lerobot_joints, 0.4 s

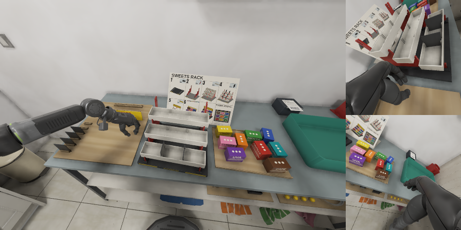R joints 104 138 -70 139 94 -80 19, 166 -478 291, 0 0 -100, 95 -30 0, 96, tips 15 -12 123, 21 106 124, 4 106 125, -13 107 122, -28 104 102. L joints 74 63 -83 98 99 -50 -28, 470 253 107, -3 -1 -100, -56 83 1, 17, tips 15 -31 124, 21 -64 125, 4 -63 125, -10 -40 66, -21 -39 60. Torso joints 315. Base. Camera 85 7 611, 73 7 -68, 9 -100 0
{"right_j1.pos": 103.9, "right_j2.pos": 137.8, "right_j3.pos": -70.0, "right_j4.pos": 139.1, "right_j5.pos": 93.7, "right_j6.pos": -80.3, "right_j7.pos": 18.7, "right_grip.pos": 100, "right_thumb_x.pos": 15.0, "right_thumb_y.pos": -12.1, "right_thumb_z.pos": 123.1, "right_index_x.pos": 21.1, "right_index_y.pos": 105.7, "right_index_z.pos": 124.2, "right_middle_x.pos": 4.0, "right_middle_y.pos": 106.4, "right_middle_z.pos": 125.3, "right_ring_x.pos": -12.5, "right_ring_y.pos": 106.8, "right_ring_z.pos": 121.6, "right_little_x.pos": -28.2, "right_little_y.pos": 104.4, "right_little_z.pos": 102.2, "left_j1.pos": 73.5, "left_j2.pos": 63.1, "left_j3.pos": -83.0, "left_j4.pos": 97.9, "left_j5.pos": 99.2, "left_j6.pos": -49.5, "left_j7.pos": -28.3, "left_grip.pos": 18, "left_thumb_x.pos": 15.1, "left_thumb_y.pos": -31.4, "left_thumb_z.pos": 124.2, "left_index_x.pos": 20.7, "left_index_y.pos": -63.5, "left_index_z.pos": 125.5, "left_middle_x.pos": 3.9, "left_middle_y.pos": -63.3, "left_middle_z.pos": 125.0, "left_ring_x.pos": -9.7, "left_ring_y.pos": -40.3, "left_ring_z.pos": 66.5, "left_little_x.pos": -21.3, "left_little_y.pos": -39.2, "left_little_z.pos": 60.0, "t1.pos": 314.5, "forward.pos": 0.0, "left.pos": 0.0, "turn_left.pos": 0.0}

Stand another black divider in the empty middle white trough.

{"right_j1.pos": 103.9, "right_j2.pos": 137.8, "right_j3.pos": -69.9, "right_j4.pos": 139.1, "right_j5.pos": 93.7, "right_j6.pos": -80.3, "right_j7.pos": 18.7, "right_grip.pos": 100, "right_thumb_x.pos": 14.9, "right_thumb_y.pos": -12.0, "right_thumb_z.pos": 123.1, "right_index_x.pos": 21.1, "right_index_y.pos": 105.6, "right_index_z.pos": 124.3, "right_middle_x.pos": 3.9, "right_middle_y.pos": 106.3, "right_middle_z.pos": 125.3, "right_ring_x.pos": -12.6, "right_ring_y.pos": 106.7, "right_ring_z.pos": 121.6, "right_little_x.pos": -28.2, "right_little_y.pos": 104.3, "right_little_z.pos": 102.2, "left_j1.pos": 72.2, "left_j2.pos": 69.3, "left_j3.pos": -81.0, "left_j4.pos": 94.7, "left_j5.pos": 100.1, "left_j6.pos": -48.5, "left_j7.pos": -26.9, "left_grip.pos": 12, "left_thumb_x.pos": 15.1, "left_thumb_y.pos": -32.9, "left_thumb_z.pos": 124.2, "left_index_x.pos": 24.1, "left_index_y.pos": -61.9, "left_index_z.pos": 125.5, "left_middle_x.pos": 6.5, "left_middle_y.pos": -63.3, "left_middle_z.pos": 125.0, "left_ring_x.pos": -9.7, "left_ring_y.pos": -40.3, "left_ring_z.pos": 64.5, "left_little_x.pos": -21.3, "left_little_y.pos": -39.2, "left_little_z.pos": 58.0, "t1.pos": 314.5, "forward.pos": 0.0, "left.pos": 0.0, "turn_left.pos": 0.0}
